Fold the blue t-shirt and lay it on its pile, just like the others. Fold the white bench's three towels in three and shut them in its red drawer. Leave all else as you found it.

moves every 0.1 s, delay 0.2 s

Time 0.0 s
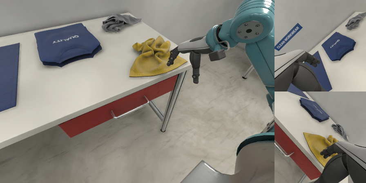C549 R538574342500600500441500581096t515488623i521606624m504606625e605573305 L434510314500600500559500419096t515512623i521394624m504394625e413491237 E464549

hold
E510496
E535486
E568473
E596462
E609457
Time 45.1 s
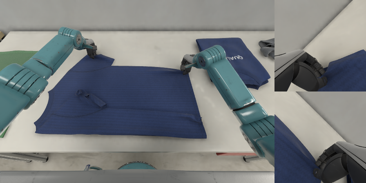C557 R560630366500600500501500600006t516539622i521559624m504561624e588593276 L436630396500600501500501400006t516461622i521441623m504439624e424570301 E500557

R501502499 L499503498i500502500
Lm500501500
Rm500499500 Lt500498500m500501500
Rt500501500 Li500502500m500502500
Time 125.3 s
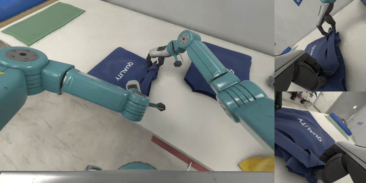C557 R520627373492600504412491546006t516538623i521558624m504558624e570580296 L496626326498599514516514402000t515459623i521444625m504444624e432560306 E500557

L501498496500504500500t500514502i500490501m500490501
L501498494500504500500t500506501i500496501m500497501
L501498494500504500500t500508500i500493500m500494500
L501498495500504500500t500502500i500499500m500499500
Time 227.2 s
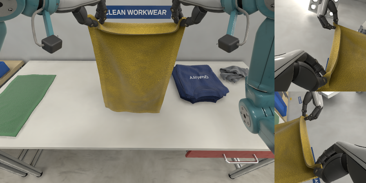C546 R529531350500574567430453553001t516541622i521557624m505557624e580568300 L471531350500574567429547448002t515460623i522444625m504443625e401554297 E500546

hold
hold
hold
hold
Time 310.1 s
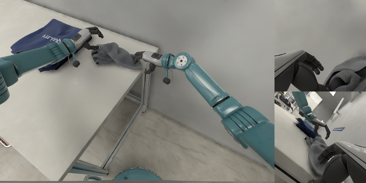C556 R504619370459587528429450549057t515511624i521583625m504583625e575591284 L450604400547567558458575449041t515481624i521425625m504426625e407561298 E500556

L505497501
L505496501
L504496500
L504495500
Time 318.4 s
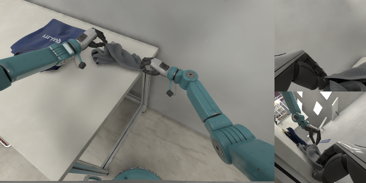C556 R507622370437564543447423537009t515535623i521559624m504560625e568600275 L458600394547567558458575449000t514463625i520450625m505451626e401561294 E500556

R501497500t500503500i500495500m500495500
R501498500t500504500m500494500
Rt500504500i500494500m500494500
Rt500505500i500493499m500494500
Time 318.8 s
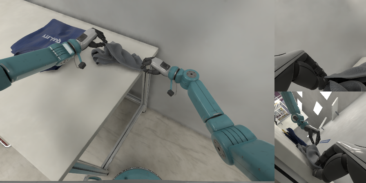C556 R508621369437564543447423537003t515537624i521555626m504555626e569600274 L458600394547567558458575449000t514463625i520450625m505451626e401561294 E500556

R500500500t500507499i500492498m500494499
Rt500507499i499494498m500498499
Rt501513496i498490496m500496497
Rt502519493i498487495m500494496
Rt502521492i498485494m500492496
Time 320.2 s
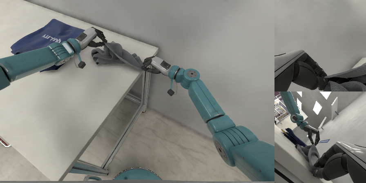C556 R508619369438565544447424538000t513538625i521552626m504549626e570600273 L458599394547567557457574448000t514463625i520450625m505451626e400560293 E500556

R500490499500502500500e510499498 L499494500
R500490498500503499500e512499498 L498494499
R501489498499504499500 L499494499500499500500
R501488498499504499500 L499494499
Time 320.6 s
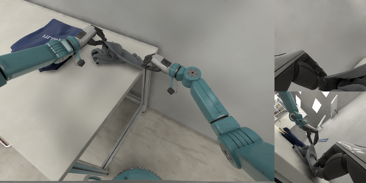C556 R509615369440566546448424540000t513538625i521552626m504549626e573600272 L458597394546568557457574448000t514463625i520450625m505451626e399559293 E500556

R501487498499503500500 L499493499
R501486497499503499500 L498491498500499500500
R501484497500504499500 L498491498
R500482496500505499500 L499490497499499500500
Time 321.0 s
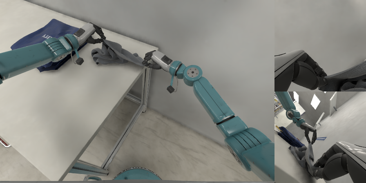C556 R509610368443567548450426544000t513538625i521552626m504549626e578599271 L457594394546568558458574447000t514463625i520450625m505451626e397558292 E500556

R500482496499505499500 L499490497499499501500
R500480495499505500500 L498489497
R501479495499505500500 L498488496
R501478494499504500500 L498488494
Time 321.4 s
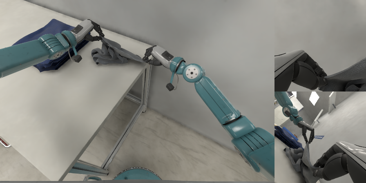C556 R509602366448568551451427548000t513538625i521552626m504549626e582598271 L456590392544569558458573446000t514463625i520450625m505451626e394557291 E500556

R500476494499504499500 L498488492499500500500
R500476493499505499500 L497488491
R500475493500506499500 L496486489499500501500
R500474492500506500500 L496486488
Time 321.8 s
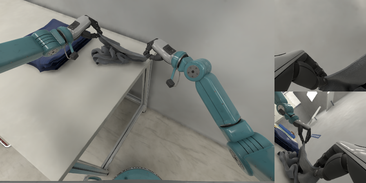C556 R510593364452569553454428552000t513538625i521552626m504549626e579601268 L456585390544569558458572445000t514463625i520450625m505451626e391554289 E500556

R500473491499506500500e491501501 L497485487
R501473491499506499500e496498505 L496484486499500500500
R501472490499505499500e496497506 L496482485
R501473490500504500500e500495508 L497482485499500501500
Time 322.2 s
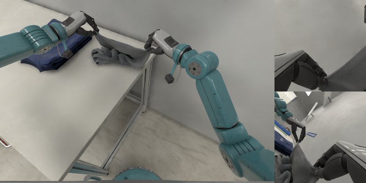C556 R510582361457570557459429557000t513538625i521552626m504549626e574603267 L454579384543570557458572444000t514463625i520450625m505451626e386551285 E500556

R502473491500502500500e507492512 L498480485
R504474491e509491513 L499479484500499500500
R505474491500499499500e507491512 L499477483500498500500
R505475490500498500500 L500476481500498500500
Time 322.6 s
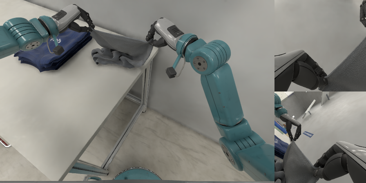C556 R511569356460571558461429559000t513538625i521552626m504549626e575599272 L453569377542571557457571443000t514463625i520450625m505451626e379547279 E500556

R505475490500498500500 L502475481
R505476490 L503476481500499500500e493498490
R506477491500499500500 L503475481500498500500
R506478491 L503476480
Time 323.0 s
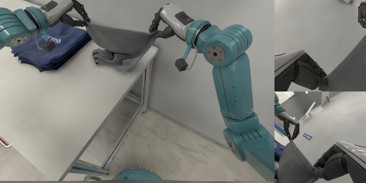C556 R513559352459571558459429558000t513538625i521552626m504549626e577597276 L453560370541571558459571443000t514463625i520450625m505451626e376546275 E500556

R506478490500498500500 L503476481500499500500
R505480490 L503478482500498500500
R505480491500499500500 L503480482
R505481492500498500500 L502481483500499500500
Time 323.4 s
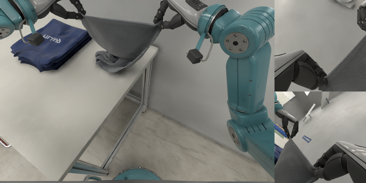C556 R515550348458571557458429557000t513538625i521552626m504549626e579593280 L454550362539571559460571441000t514463625i520450625m505451626e374544271 E500556

R504482492500497500500 L502482484
R504484492 L503483485500499500500
R504485493500498500500 L502484485
R504485493500498500500 L502485486500499499500
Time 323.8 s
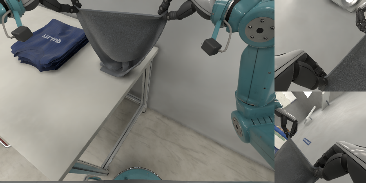C556 R517541344456570556457429556000t513538625i521552626m504549626e581587285 L455541354538571560461571441000t514463625i520450625m505451626e372541267 E500556

R504486493500498500500 L502487487
R504488494500498500500 L502488488500499500500
R504488494500498500500 L502488488
R503489494500498500500 L502490489500499500500
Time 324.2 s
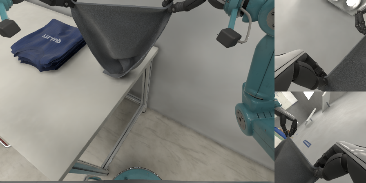C556 R519536341454570554455429554000t513538625i521552626m504549626e582583288 L456536348538570560463571440000t514463625i520450625m505451626e371539266 E500556

R503490495 L502491490
R502492496500499500500 L502491491
R502492496500499500500 L502492491500499500500
R502493496500498499500 L501493492
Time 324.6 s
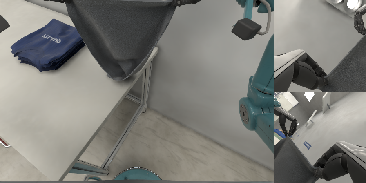C556 R520531339453570554454429553000t513538625i521552626m504549626e583580290 L457531344537570561463571440000t514463625i520450625m505451626e370537265 E500556

R503493496 L501493493
R502493497500499500500 L501493493
R502494497 L501494493
R502495497 L501494494
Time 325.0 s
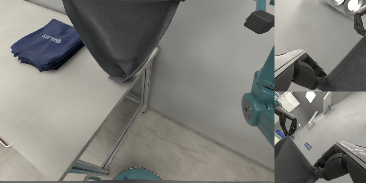C556 R521528337453571553453429552000t513538625i521552626m504549626e584577292 L458528341536570561464571440000t514463625i520450625m505451626e370536264 E500556

R502495497500499500500 L501495495500499500500
L501497497
hold
L500500500
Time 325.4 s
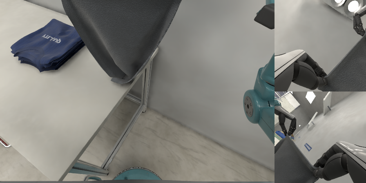C556 R521527336452571552452429552000t513538625i521552626m504549626e585576293 L458527339536570561464571439000t514463625i520450625m505451626e370535264 E500556

hold
hold
hold
hold
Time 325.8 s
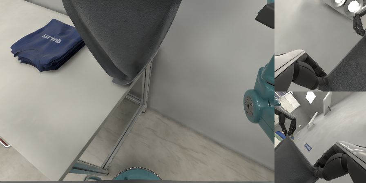C556 R521527336452571552452429552000t513538625i521552626m504549626e585576293 L458526339536570561464571439000t514463625i520450625m505451626e370535264 E500556

hold
hold
hold
hold
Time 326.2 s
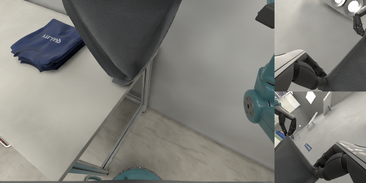C556 R521527336452571552452429552000t513538625i521552626m504549626e585576293 L458527339536570561464571439000t514463625i520450625m505451626e370535264 E500556

hold
hold
hold
hold
hold
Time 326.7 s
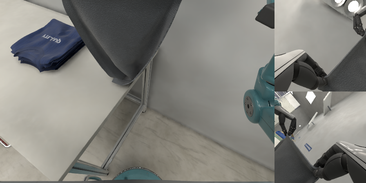C556 R521527336452571552452429552000t513538625i521552626m504549626e585576293 L458527339536570561464571439000t514463625i520450625m505451626e370535264 E500556

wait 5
R500497499 L500497499
R500492499e505489497 L500492499e501496500
R500485498e511480493 L500485499e503493501
R501478498e513473491 L500479498e504489501
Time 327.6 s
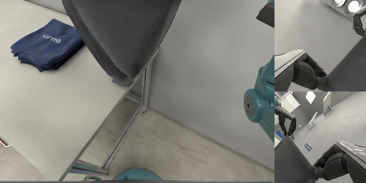C556 R521526336452571552452429552000t513538625i521552626m504549626e585575293 L458526339536570561464571439000t514463625i520450625m505451626e370535265 E500556

R501475499e511470493 L500475498e504487502
R500474500e509469495 L499473500e505486502
R500477500e507473494 L499477500e504486501
R500479499e505476493 L500479500e503485500
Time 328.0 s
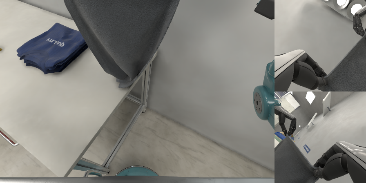C556 R521525339452571552452429552000t513538625i521552626m504549626e589574294 L458525342536570561464571439000t514463625i520450625m505451626e372540269 E500556

R500479500e505476493 L500479500e503484499
R501478501e505474494 L500478500e504484500
R500478500e505475494 L500478500e504485500
R500480500e504477493 L500480501e503485500
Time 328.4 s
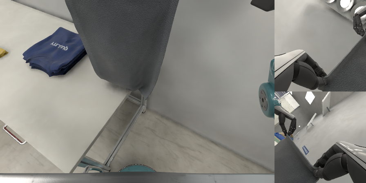C556 R521525343452571552452429552000t513538625i521552626m504549626e591571295 L458525345536570561464571439000t514463625i520450625m505451626e373542272 E500556

R500480500e504477493 L500480501e503484499
R501479501e505475494 L500479501e504485500
R501479501e505475494 L499479500e504486501
R500481501e505476494 L500481501e504487501
